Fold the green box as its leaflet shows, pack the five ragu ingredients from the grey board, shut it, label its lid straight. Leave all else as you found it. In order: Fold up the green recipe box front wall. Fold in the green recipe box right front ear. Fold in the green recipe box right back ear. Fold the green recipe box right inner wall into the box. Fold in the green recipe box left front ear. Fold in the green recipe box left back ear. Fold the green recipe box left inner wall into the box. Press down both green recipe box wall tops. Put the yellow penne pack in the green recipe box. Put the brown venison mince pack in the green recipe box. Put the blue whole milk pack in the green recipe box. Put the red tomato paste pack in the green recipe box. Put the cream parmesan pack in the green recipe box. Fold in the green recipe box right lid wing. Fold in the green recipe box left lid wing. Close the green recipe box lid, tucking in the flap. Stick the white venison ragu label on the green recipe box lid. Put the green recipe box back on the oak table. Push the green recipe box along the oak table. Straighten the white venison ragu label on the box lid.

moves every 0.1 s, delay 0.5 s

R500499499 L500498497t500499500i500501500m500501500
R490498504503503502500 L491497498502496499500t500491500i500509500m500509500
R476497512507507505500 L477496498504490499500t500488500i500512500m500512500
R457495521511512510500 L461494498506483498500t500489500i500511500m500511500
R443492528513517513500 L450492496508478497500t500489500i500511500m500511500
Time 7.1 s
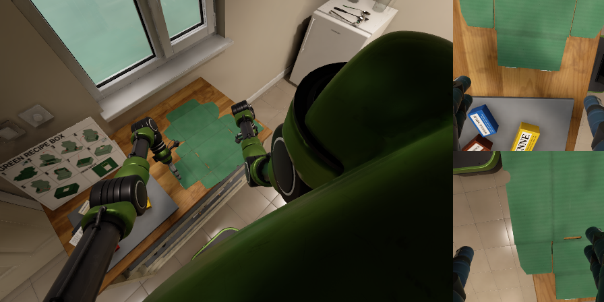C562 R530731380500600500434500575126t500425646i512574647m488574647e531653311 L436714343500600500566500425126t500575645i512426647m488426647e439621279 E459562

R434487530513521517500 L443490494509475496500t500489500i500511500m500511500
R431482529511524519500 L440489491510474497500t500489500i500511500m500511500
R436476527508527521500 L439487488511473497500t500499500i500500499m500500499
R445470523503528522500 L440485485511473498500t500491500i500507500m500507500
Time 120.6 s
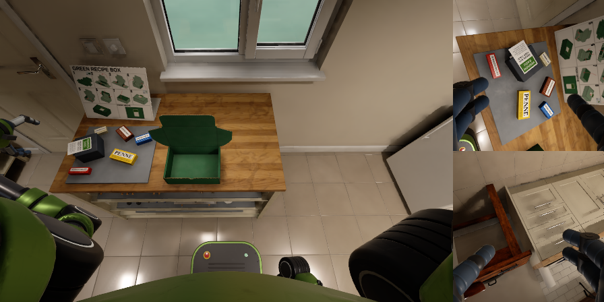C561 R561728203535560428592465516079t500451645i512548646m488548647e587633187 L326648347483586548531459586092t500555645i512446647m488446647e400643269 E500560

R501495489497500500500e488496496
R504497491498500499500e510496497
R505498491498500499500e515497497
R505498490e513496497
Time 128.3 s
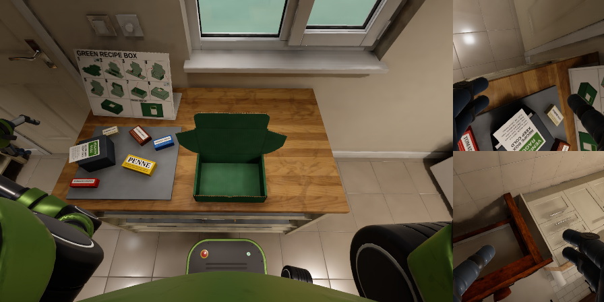C561 R562726194536555424592464517079t500451645i512548646m488547647e562630177 L327648346484587547531459586092t500555645i512446647m488446647e400643269 E500560

L578511498484491500500t500492500i500505500m500506500
L579510497485490501500t500498500i500503500m500503500
L579510497487492501500t500491500i500507500m500507500
L578513497489495501500t500501500i500501500m500501500
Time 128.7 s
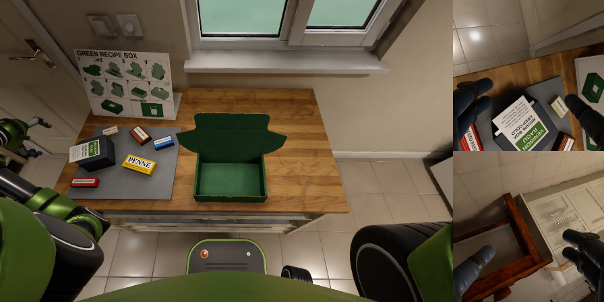C561 R562726194536555424592464517079t500451645i512548646m488547647e562630177 L340653347484591539531467589082t500550645i512452647m488450647e409647269 E500560

L578515496491499500500t500502500i500499500m500499500
L577519494492502500500i500498500m500498500
L575521492492505500500
L571524490493506500500
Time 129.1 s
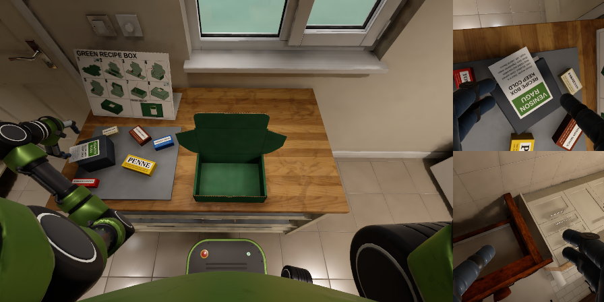C561 R562726194536555424592464517079t500451645i512548646m488547647e562630177 L368657346481596520521484597071t500544646i512456647m488456647e424653267 E500560

L564526488493507500500
L551528488495506500500
L537529489496505501500
L522522492
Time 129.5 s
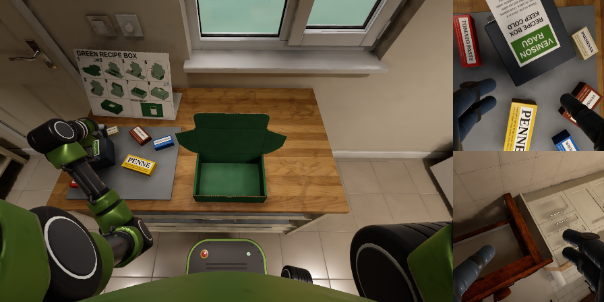C561 R562726194536555424592464517079t500451645i512548646m488547647e562630177 L389662344480597512522493597075t500547646i512454647m488454647e437657261 E500560

hold
hold
hold
hold
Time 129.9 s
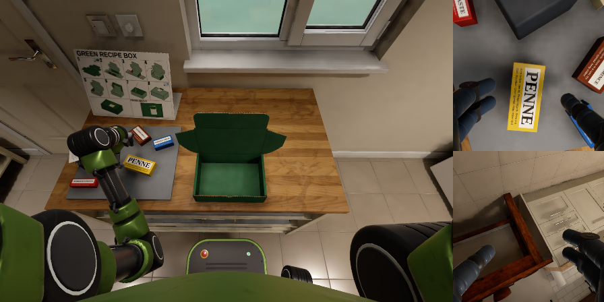C561 R562726194536555424592464517079t500451645i512548646m488547647e562630177 L408672340480598506529500596076t500547646i512454647m488454647e444659252 E500560

hold
hold
hold
L499500501
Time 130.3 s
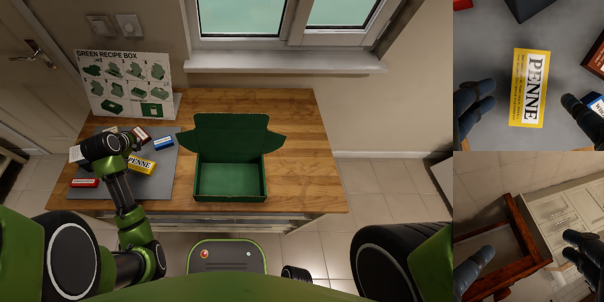C561 R562726194536555424592464517079t500451645i512548646m488547647e562630177 L410674340480598506530500596076t500547646i512454647m488454647e446659249 E500560

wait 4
L501512501t500499500i500501500m500501500
L502524501
L503534500
L502535500
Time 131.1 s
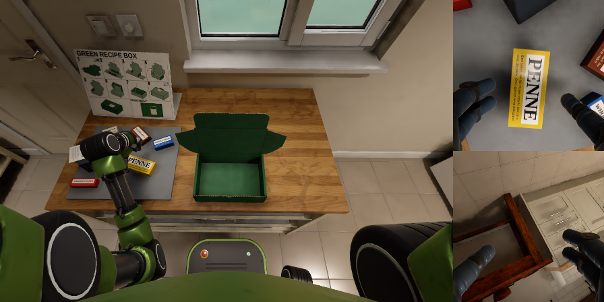C561 R562726194536555424592464517079t500451645i512548646m488547647e562630177 L409674340480598506530500596076t500547646i512454647m488454647e446659249 E500560

L501530500
L501524500
L501515499
hold
L500502500
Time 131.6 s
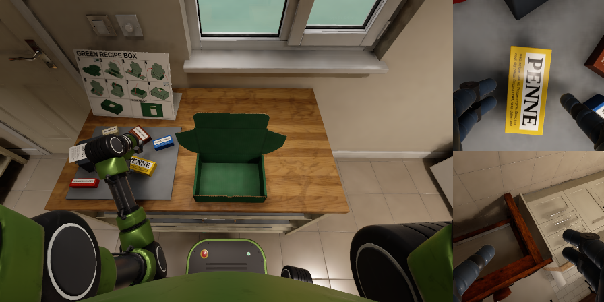C561 R562726194536555424592464517079t500451645i512548646m488547647e562630177 L410683340480598506530500596074t500546646i512455647m488455647e447659246 E500560

hold
hold
L500500500t500495500i500505500m500505500
hold
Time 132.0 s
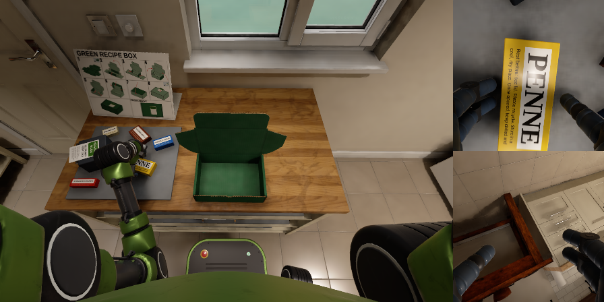C561 R562726194536555424592464517079t500451645i512548646m488547647e562630177 L410689340480598506530500596074t500546646i512455647m488455647e448659244 E500560

Lt500495500i500505500m500505500
Lt500495500i500505500m500505500
Lt500495500i500505500m500505500
Lt500495500i500505500m500505500
Lt500495500i500505500m500505500
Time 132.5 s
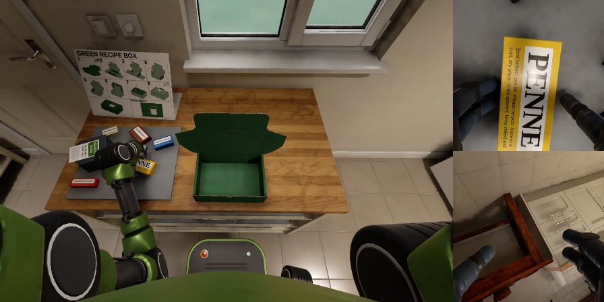C561 R562726194536555424592464517079t500451645i512548646m488547647e562630177 L410689340480598506530500596068t500543646i512458647m488458647e448659244 E500560

Lt500495500i500505500m500505500
Lt500497500i500502500m500502500
Lt500491498i500506499m500506499
Lt500485497i500511498m500511498
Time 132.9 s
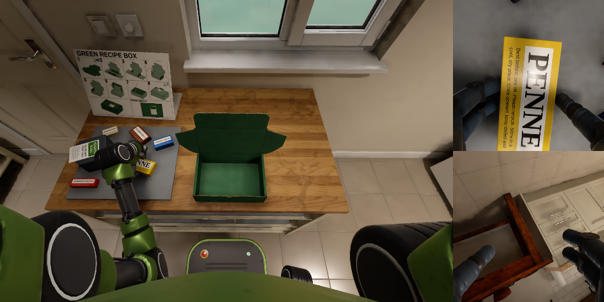C561 R562726194536555424592464517079t500451645i512548646m488547647e562630177 L410689340480598506530500596059t500538646i512462647m488462647e448659244 E500560

Lt500484497i500512498m500512498
Lt500484497i500513498m500514498
Li500514498
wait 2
L500494500
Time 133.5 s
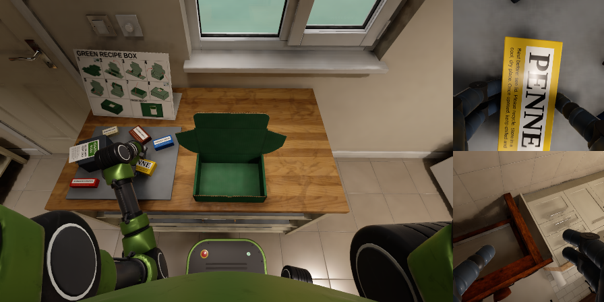C561 R562726194536555424592464517079t500451645i512548646m488547647e562630177 L410689340480598506530500596052t500534645i512465647m488465647e448659244 E500560

L500485500
L502472500500501500500
L506461498
L520457491499504500500
L540462480497508500500
L558470470496513501500
L569477464495517501500
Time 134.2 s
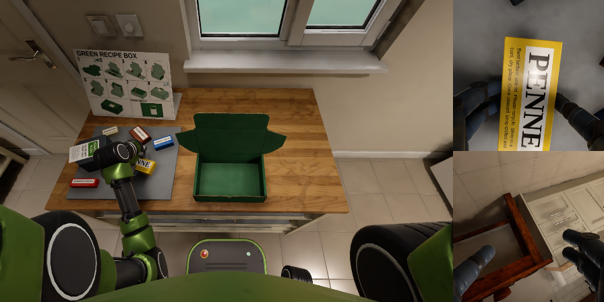C561 R562726194536555424592464517079t500451645i512548646m488547647e562630177 L410686340480598506530500595052t500534645i512465647m488465647e448659245 E500560

L574481465495521500500
L578485471494526498500
L580488479494531496500
L581490486494534494500
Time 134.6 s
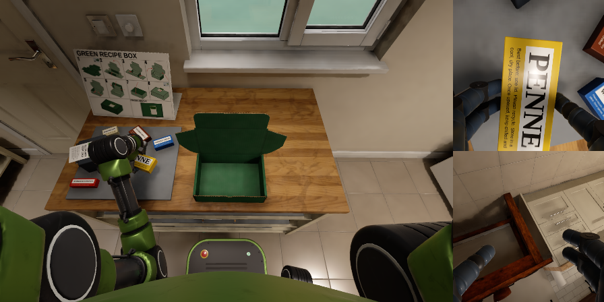C561 R562726194536555424592464517079t500451645i512548646m488547647e562630177 L423673334480598506539503592052t500534645i512465647m488465647e448659244 E500560

L580490490495536493500
L579491492495537493500
L578490492496538493500
L577491490496538493500
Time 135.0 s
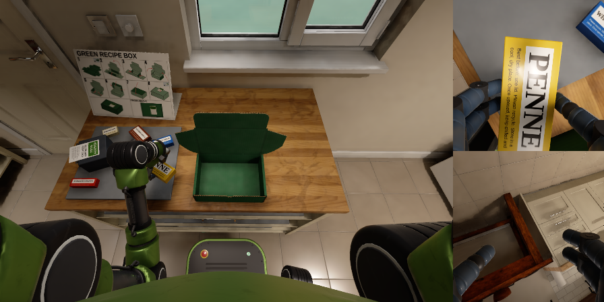C560 R562726194536555424592464517079t500451645i512548646m488547647e562630177 L444668326481598506559507580052t500534645i512465647m488465647e448659237 E500560

L577490488497538494500
L578490486498538494500
L577496492503533496500
L573507504510525497500
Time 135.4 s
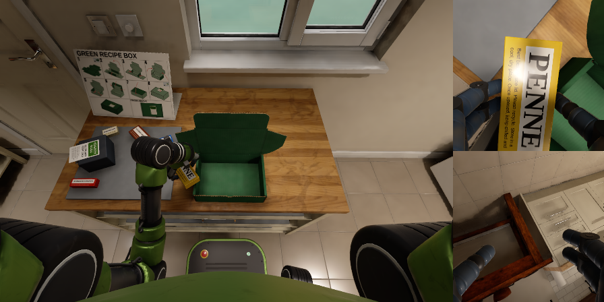C561 R562726194536555424592464517079t500451645i512548646m488547647e562630177 L473665323491599507589505546052t500534645i512465647m488465647e447659243 E500560

L560525512513515498500
L539545512511508499500
L520556508507503499500
L507557504
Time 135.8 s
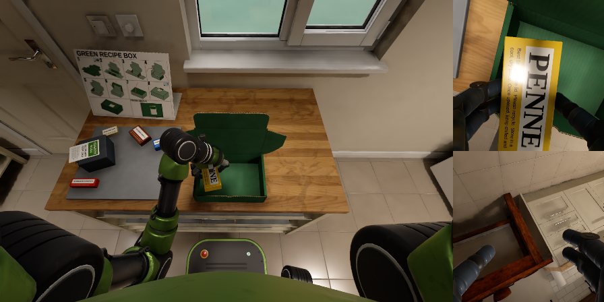C561 R562726194536555424592464517079t500451645i512548646m488547647e562630177 L494662320497600508599502512052t500534645i512465647m488465647e450659251 E500560

L501549501502500499500
L499541500
L499532499
L499525499
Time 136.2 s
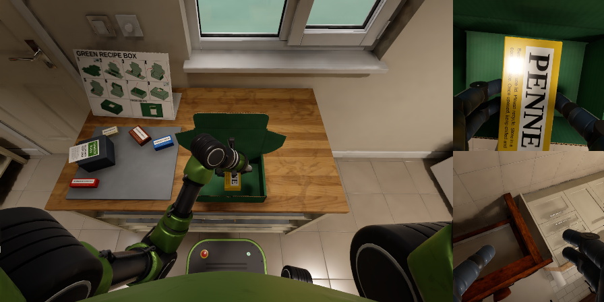C561 R562726194536555424592464517079t500451645i512548646m488547647e561630177 L510675324500598519600501499052t500534645i512465647m488465647e450659250 E500560

L499517499
L499510499
hold
hold
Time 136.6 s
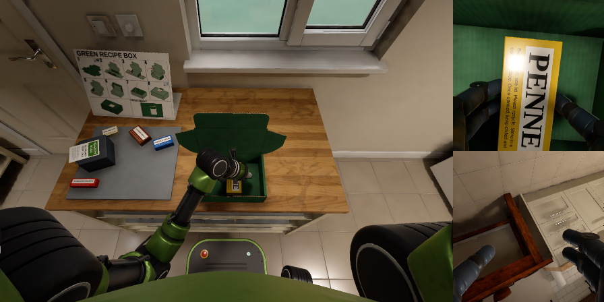C561 R562726194536555424592464517079t500451645i512548646m488547647e562630177 L510687324500598520600500499052t500534645i512465647m488465647e447659244 E500560

hold
Lt500488498i500510498m500510498
Lt500496500i500503500m500503500
Lt500501500i500499500m500499500
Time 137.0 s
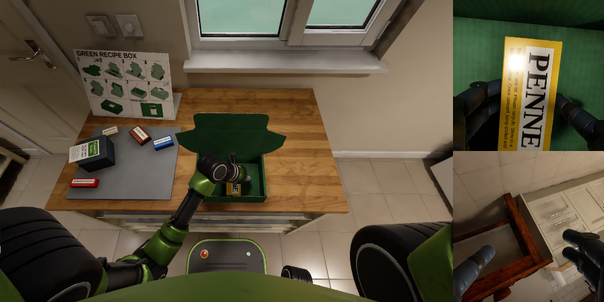C561 R562726194536555424592464517079t500451645i512548646m488547647e562630177 L510692323500598521600500499052t500534645i512465647m488465647e446659243 E500560

Lt500502500i500498500m500498500
Lt500503500i500497500m500497500
Lt500504500i500496500m500496500
Lt500508500i500493500m500493500
Lt500506500i500495500m500495500
hold
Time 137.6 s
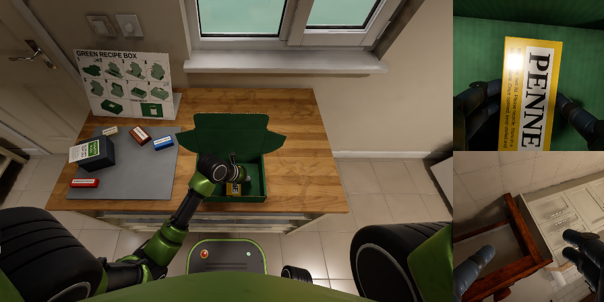C561 R562726194536555424592464517079t500451645i512548646m488547647e561630177 L510692323500598521600500499057t500537646i512463647m488463647e446659243 E500560

hold
hold
hold
L500498501
L500487501
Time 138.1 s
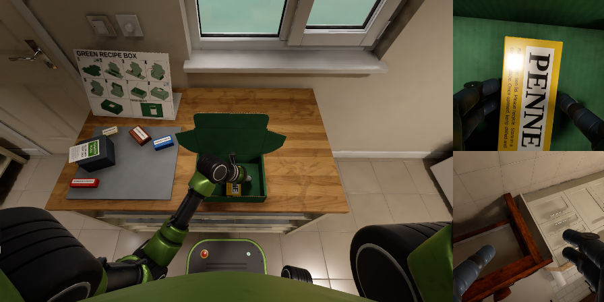C561 R562726194536555424592464517079t500451645i512548646m488547647e561630177 L510692323500598521600500499070t500544646i512457647m488457647e446659243 E500560

L501473501
L501455501
L502440501
L506428505501499497500
L511422508503499494500
L516419511505498491500
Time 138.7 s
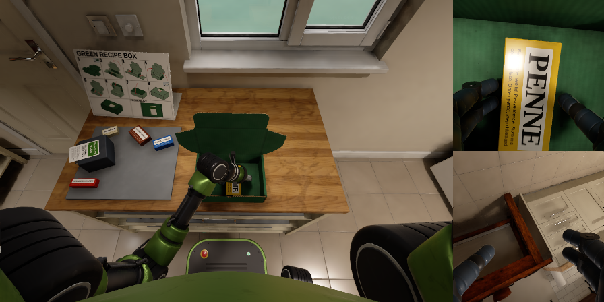C561 R562726194536555424592464517079t500451645i512548646m488547647e561630177 L510687324500598521600500499070t500544646i512457647m488457647e447659244 E500560

L519418512506498489500
L520418511507497487500
L520417508507498485500
L519417505508498484500
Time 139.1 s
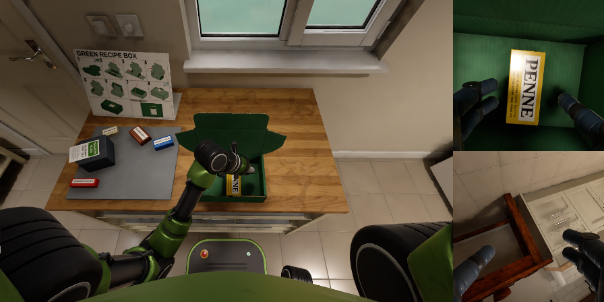C561 R562726194536555424592464517079t500451645i512548646m488547647e561630177 L512668325503597522600497499070t500544646i512457647m488457647e452659252 E500560

L517416504508499484500
L511417507508498484500
L503419515508496485500
L490431530507493489500
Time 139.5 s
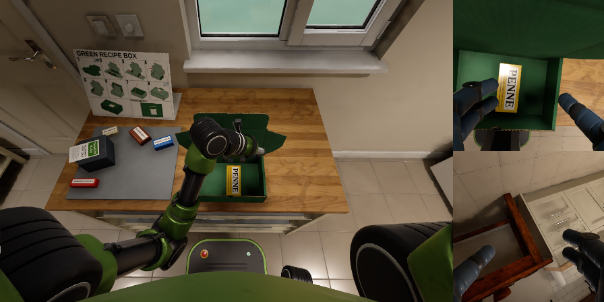C561 R562726194536555424592464517079t500451645i512548646m488547647e561630177 L518641329515594529599484501070t500544646i512457647m488457647e461656265 E500560

L476446546505490494500
L464467558502487500500
L455485565499486504500
L448501565497486507500
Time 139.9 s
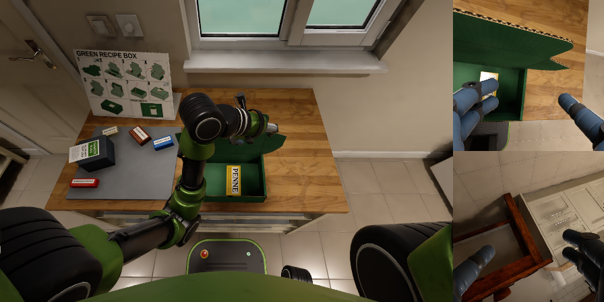C561 R562726194536555424592464517079t500451645i512548646m488547647e561630177 L523615331530587538594467501070t500544646i512457647m488457647e470650280 E500560

L444511563495486508500
L440518558494487509500
L438523554493487509500
L435527549493488509500
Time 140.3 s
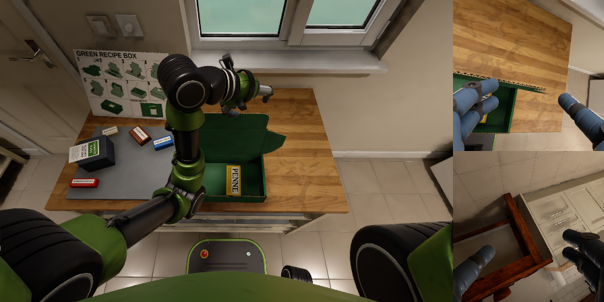C561 R562726194536555424592464517079t500451645i512548646m488547647e561630177 L514601348528585545592463512070t500544646i512457647m488457647e470641295 E500560

L433529544492488508500
L430531539491489507500
L428532534491489507500
L427534530491490506500
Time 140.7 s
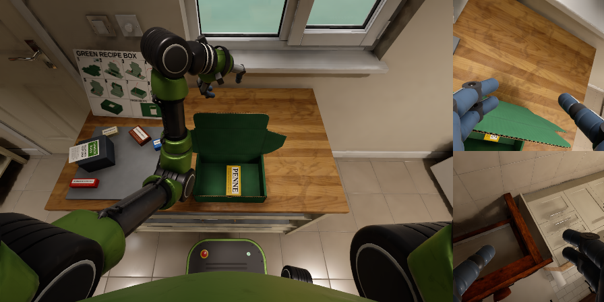C561 R562726194536555424592464517079t500451645i512548646m488547647e561630177 L493607369512590541592475529070t500544646i512457647m488457647e462638303 E500560

L426535525491490505500
L426537520491490504500
L425539515490490503500
L426542509490490502500
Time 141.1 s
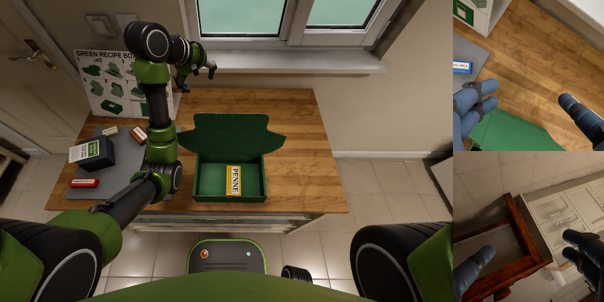C561 R562726193536555424592464517079t500451645i512548646m488547647e562630177 L473616381502594533590484541070t500544646i512457647m488457647e452636306 E500560

L427544504490491501500
L429548498491491500500
L432551493492491498500
L436556488492491497500
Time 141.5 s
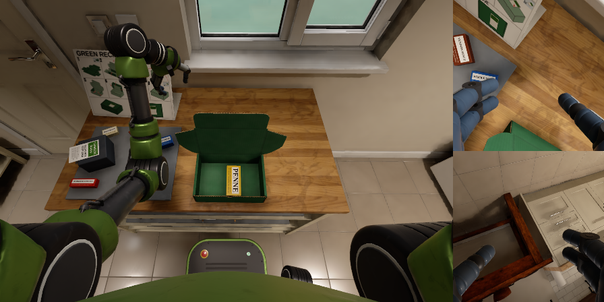C561 R562726193536555424592464517079t500451645i512548646m488547647e562630177 L449628388494597523585493552070t500544646i512457647m488457647e443636306 E500560

L440558484493491496500
L445560481493492495500
L452559479494492495500
L462555481496493496500
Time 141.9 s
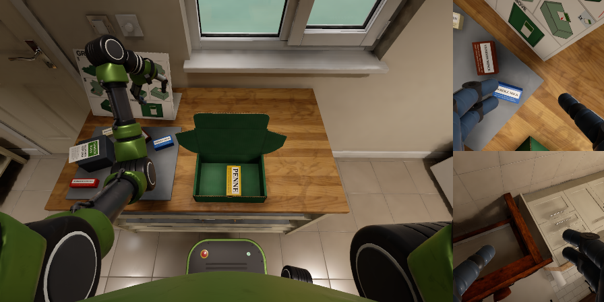C561 R562726193536555424592464517079t500451645i512548646m488547647e562630177 L424645388493599510579499561070t500544646i512457647m488457647e433637303 E500560

L473547484497495498500
L485532490
hold
hold
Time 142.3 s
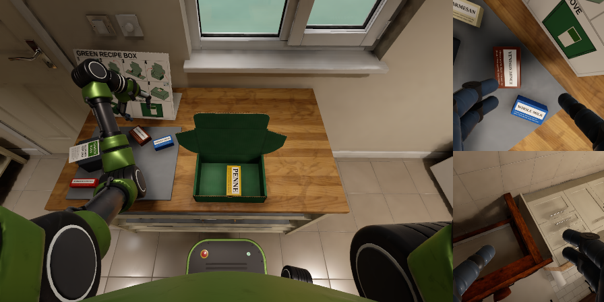C561 R562726193536555424592464517079t500451645i512548646m488547647e562630177 L408662383498600503574500568070t500544646i512457647m488457647e427641297 E500560

L500501499500500500500
hold
L500499499
L501505499500499500500t500502500i500498500m500498500
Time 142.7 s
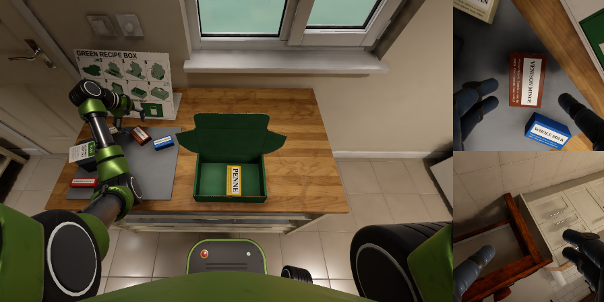C561 R562726194536555424592464517079t500451645i512548646m488547647e562630177 L401674379500600500571500571070t500544646i512457647m488457647e425643292 E500560

L503517498
L504528498500498500500
L503534498
L502532498
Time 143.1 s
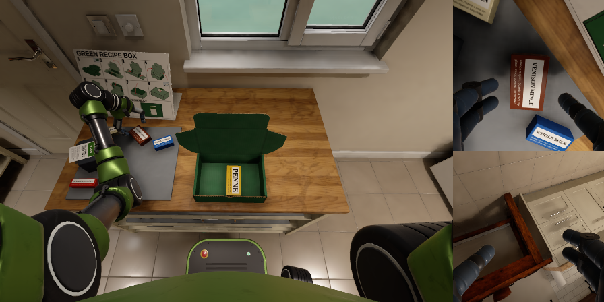C561 R562726193536555424592464517079t500451645i512548646m488547647e562630177 L401675379500600500571500571070t500544646i512457647m488457647e425643292 E500560

L501527498
L501518499
L500510499
hold
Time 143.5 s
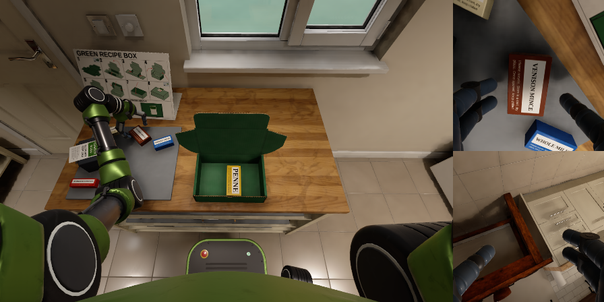C561 R562726194536555424592464517079t500451645i512548646m488547647e562630177 L402683379500600499569500572073t500546646i512456647m488456647e426644290 E500560

hold
hold
hold
Lt500495500i500505500m500505500
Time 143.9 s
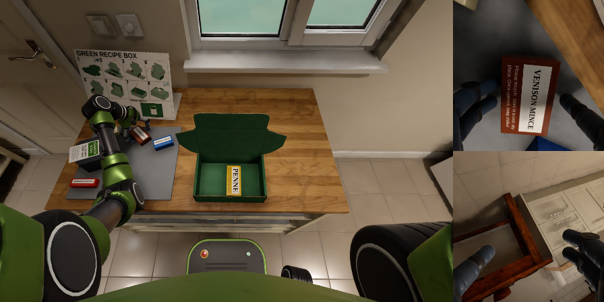C561 R562726194536555424592464517079t500451645i512548646m488547647e562630177 L402689379500600500569500572073t500546646i512456647m488455647e427645289 E500560

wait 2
Lt500495500i500505500m500505500
Lt500495500i500505500m500505500
Lt500495500i500505500m500505500
Lt500495500i500505500m500505500
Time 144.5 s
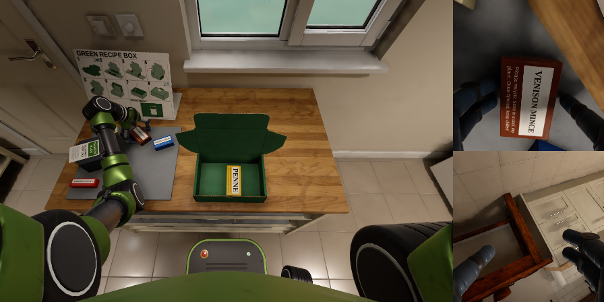C561 R562726194536555424592464517079t500451645i512548646m488547647e562630177 L402690379500600500569500572069t500544646i512457647m488457647e427645289 E500560

Lt500495500i500501500m500500499
Lt500497499i500503499m500503499
Lt500491498i500507499m500507499
Lt500486497i500512498m500513498
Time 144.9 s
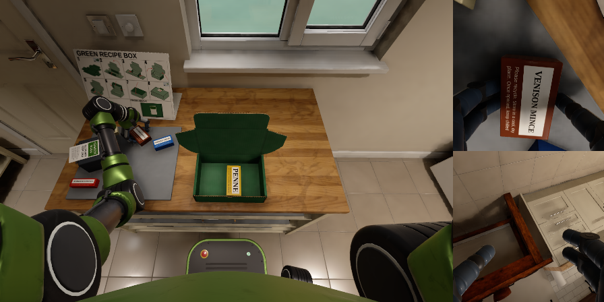C561 R562726193536555424592464517079t500451645i512548646m488547647e562630177 L402690379500600500569500572055t500535645i512464647m488464647e427645289 E500560

Lt500485497i500513498m500513498
Lt500484497i500514498m500514498
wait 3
L501493500
L501483500
L502470501501500500500
L505458503502501500500
L517450510504503501500
L534448519508505502500
L551449526511508502500
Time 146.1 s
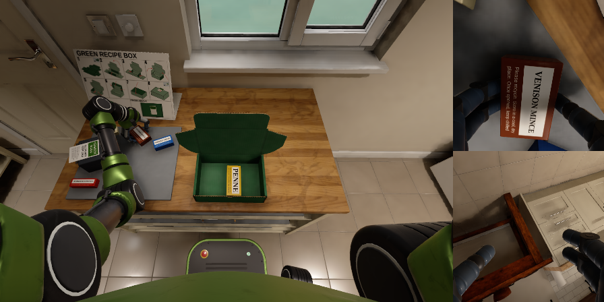C561 R562726193536555424592464517079t500451645i512548646m488547647e562630177 L402687379500600500569500572053t500535645i512465647m488465647e427645289 E500560

L562452528513509502500
L568453525513510501500
L571454519512510499500
L572453511511510496500
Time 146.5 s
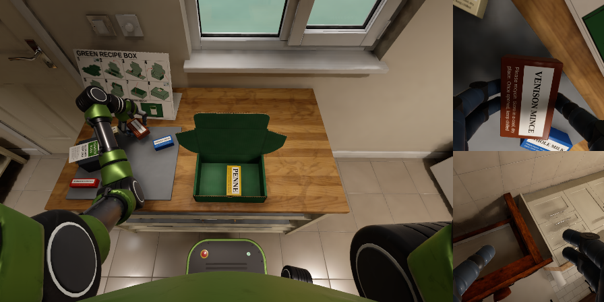C561 R562726194536555424592464517079t500451645i512548646m488547647e562630177 L406674382499600504571498570053t500535645i512465647m488465647e427644292 E500560

L572452505510510494500
L572452498509511493500
L571452493508511493500
L571452487506512492500
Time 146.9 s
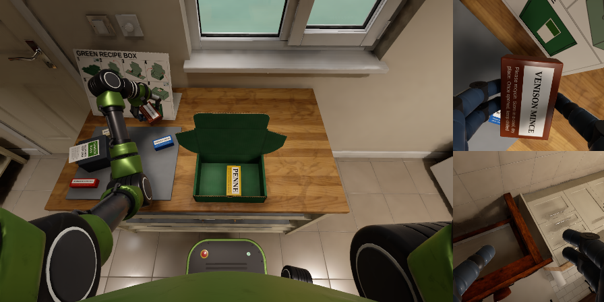C561 R562726193536555424592464517079t500451645i512548646m488547647e562630177 L429658391499598519579489561053t500535645i512465647m488465647e434644295 E500560

L570453482505512492500
L569453476505512492500
L568454471504513492500
L566455466504513492500
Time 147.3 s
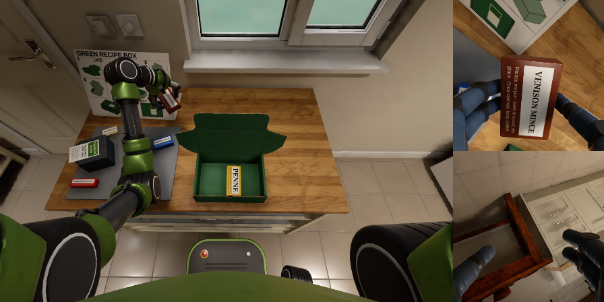C561 R562726193536555424592464517079t500451645i512548646m488547647e562630177 L449645392507596528583479551053t500535645i512465647m488465647e440643297 E500560

L564456462503514492500
L561457457503514492500
L559458453502515493500
L556460448501516493500
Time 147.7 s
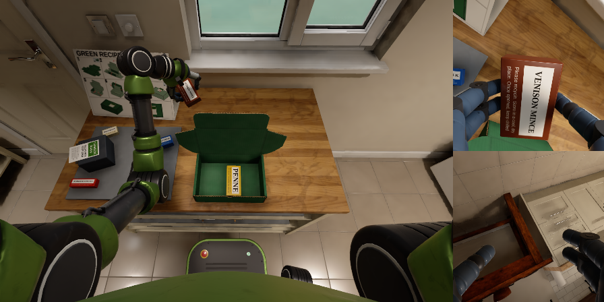C561 R562726193536555424592464517079t500451645i512548646m488547647e562630177 L472630386519593531587470538053t500535645i512465647m488465647e447642299 E500560

L553461444501516493500
L549464439501516494500
L546466435501517495500
L542471431500517496500
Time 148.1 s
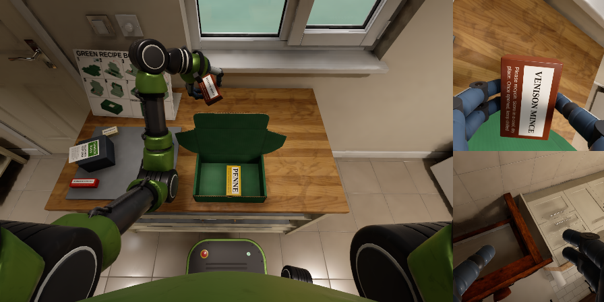C561 R562726193536555424592464517079t500451645i512548646m488547647e562630177 L495614372532590531589460521053t500535645i512465647m488465647e454641300 E500560

L539475427500518496500
L535481424499518497500
L531488421499518499500
L526504424497516502500
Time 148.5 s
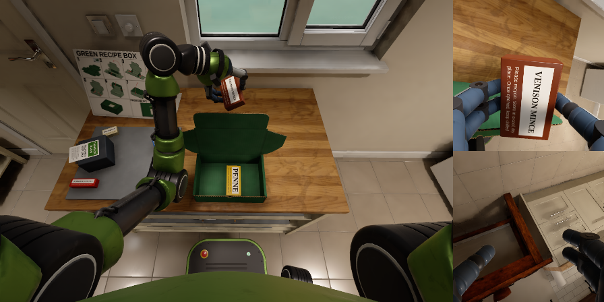C561 R562726193536555424592464517079t500451645i512548646m488547647e561630177 L511603352543587525589455505053t500535645i512465647m488465647e461640300 E500560

L521524432496513506500
L513546452494508510500
L503564478493501513500
L494575501493496515500
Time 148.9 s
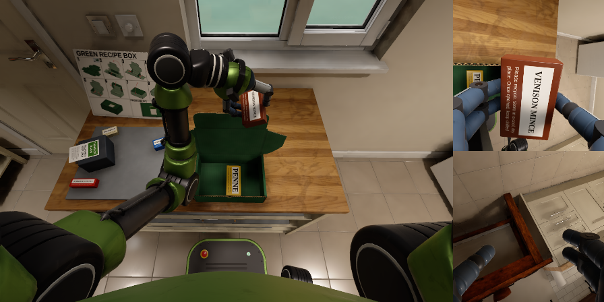C561 R562726194536555424592464517079t500451645i512548646m488547647e561630177 L523597328549586516587453488053t500535645i512465647m488465647e469639298 E500560

L487579514494493516500
L481581518494492517500
L477581516495492518500
L473581511496493518500
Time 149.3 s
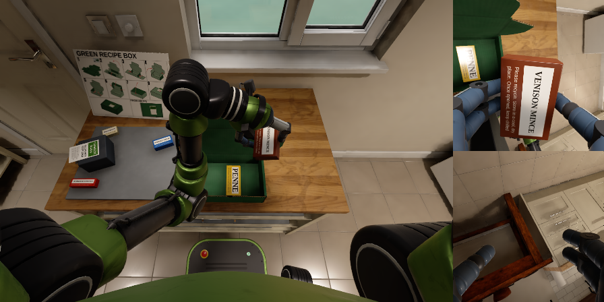C561 R562726194536555424592464517079t500451645i512548646m488547647e561630177 L527612314540591507591461483053t500535645i512465647m488465647e472646287 E500560

L470580506497495519500
L470578502497496517500
L473575499498497515500
L479568498498498511500
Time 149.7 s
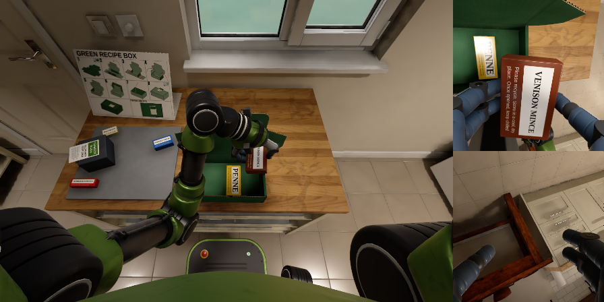C561 R562726194536555424592464517079t500451645i512548646m488547647e561630177 L522635319525597504597476492053t500535645i512465647m488465647e464653273 E500560

L488559498
L494549499
L498540500
L499531499
